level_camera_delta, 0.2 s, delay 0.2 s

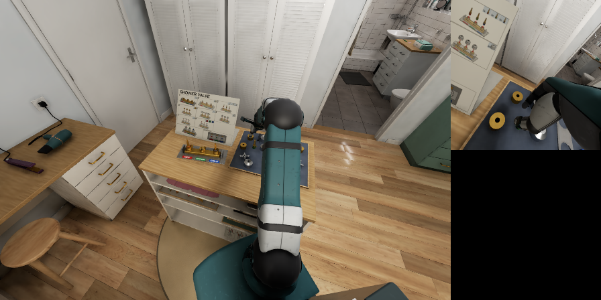R 151 655 775, -26 97 5, 43 7 90, 11, tips 15 28 124, 15 65 125, 6 43 74. Base. Head -21 46. Camera 774, 0 71 70, 100 1 0

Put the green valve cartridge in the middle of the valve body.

R537501501498503498500t500500500i500500500m500500500 B500500500
